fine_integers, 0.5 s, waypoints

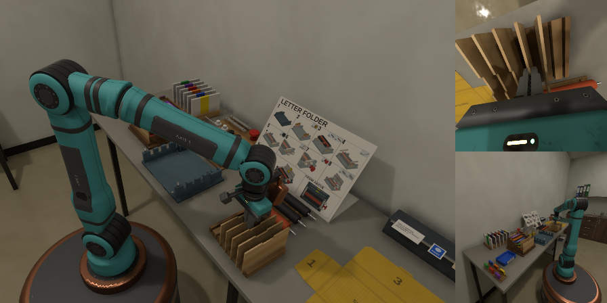R 332 -444 94, 0 0 -100, 15 99 0, 3. Camera -162 -809 802, 58 56 -59, 72 -69 6
33170,-44393,9371,2292,31308,63,327

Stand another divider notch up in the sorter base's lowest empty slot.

33168,-44480,12886,2290,31299,54,0
